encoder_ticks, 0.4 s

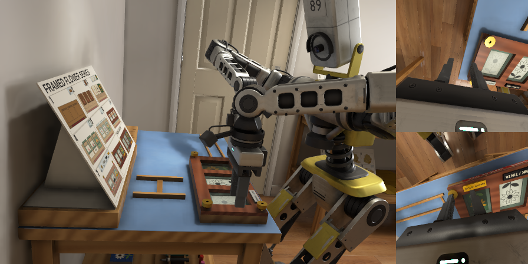R joints 116 29 -111 127 -76 71 -70, 310 -76 84, 0 0 -100, 32 95 0, 36. L joints 118 44 -123 93 -70 77 26, 478 247 100, -1 0 -100, -26 -97 0, 39. Torso joints 287. Base. Camera 783 739 403, -36 -89 -28, -93 34 10
3369,2380,785,3490,1187,2852,1249,36,3394,2550,643,3109,1251,2925,2344,39,287,0,0,2048

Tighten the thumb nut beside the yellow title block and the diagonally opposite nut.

3356,2411,801,3507,1179,2877,941,39,3383,2487,637,3070,1273,2901,2850,39,286,0,0,2048
